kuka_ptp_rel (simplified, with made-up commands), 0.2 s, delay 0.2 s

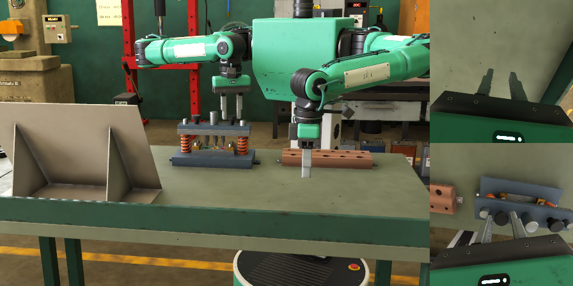R joints 89 25 -84 110 -89 95 43, 497 -36 156, -1 0 -100, 67 -74 -1, 34. L joints 93 41 -99 76 94 -83 -32, 707 302 95, 1 0 -100, 92 39 0, 32. Torso joints 637. Base. Camera 1749 728 474, -80 -53 -27, -55 84 -2

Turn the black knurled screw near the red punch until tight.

R: PTP_REL {A1 -0.12, A2 -0.13, A3 0.14, A4 0.20, A5 -0.46, A6 0.23, A7 -22.51}
